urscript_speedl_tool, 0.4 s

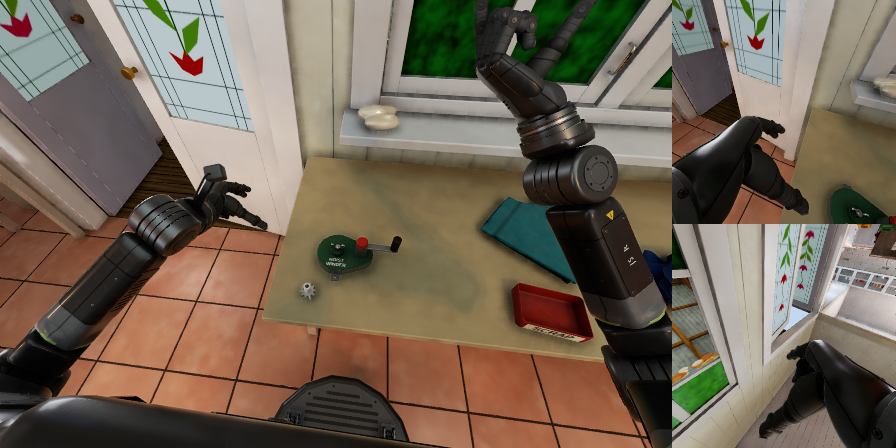R 232 83 408, 14 -86 49, -90 9 42, 72, tips 15 -12 123, 15 105 124, 6 44 75, -10 40 66, -22 39 59. L -188 455 406, 55 77 33, 51 0 -86, 96, tips 15 12 123, 24 -105 124, 6 -106 125, -10 -40 66, -21 -39 60. Base. Head 7 51. Camera 679, 0 79 62, 100 0 0

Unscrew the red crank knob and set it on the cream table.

speedl(in_tool([0.260, 0.110, -0.145, 0.88, 2.17, 1.61]), a=5) # right
rq_move(63) # right
set_thumb([0.000, 0.000, 0.000]) # right
set_index([0.000, 0.000, 0.000]) # right
set_middle([0.000, 0.000, 0.000]) # right
set_ring([0.000, 0.000, 0.000]) # right
set_little([0.000, 0.000, 0.000]) # right
speedl(in_tool([-0.001, -0.001, 0.000, 0.00, 0.00, 0.00]), a=5) # left
rq_move(0) # left
set_thumb([0.000, 0.000, 0.000]) # left
set_index([0.000, 0.000, 0.000]) # left
set_middle([0.000, 0.000, 0.000]) # left
set_ring([0.000, 0.000, 0.000]) # left
set_little([0.000, 0.000, 0.000]) # left
set_base([0.000, 0.000, 0.000])
set_head([0.00, 0.00])
